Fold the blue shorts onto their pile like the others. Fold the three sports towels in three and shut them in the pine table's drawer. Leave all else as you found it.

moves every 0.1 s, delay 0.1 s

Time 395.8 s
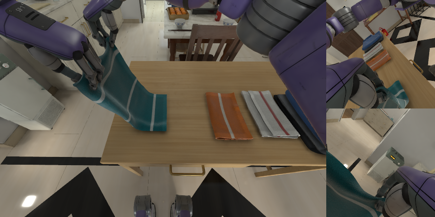C554 R459544348495599513400494506000t517545621i522559625m504558625r487553621e545513303 L459544301500600508400501497000t516456622i522441626m504445625r488450622e384532262 E500554

R503452503505502502500 L503453503e513478521
R503453502505502502500 L503453502502500500500
R502458502505501502500i497475488 L503458502503500500500
R502467502504501501500 L503467502
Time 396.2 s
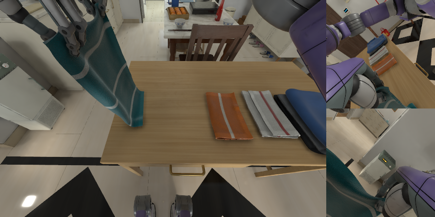C554 R459524349492598520401490508000t517545621i522559625m504558625r487553621e544504300 L460524302499599511400500497000t516456622i522441626m504445625r488450622e389524270 E500554

R501481501 L502480501
R500492500501500500500
L500498500
hold
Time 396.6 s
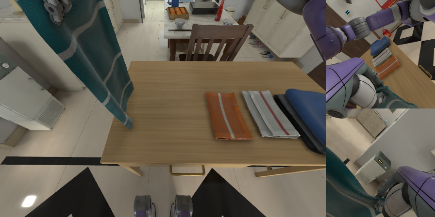C554 R460515349491597524401489508000t517545621i522559625m504558625r487553621e542499299 L461515303500599513400500497000t516456622i522441626m504445625r488450622e392519274 E500554

hold
hold
hold
hold
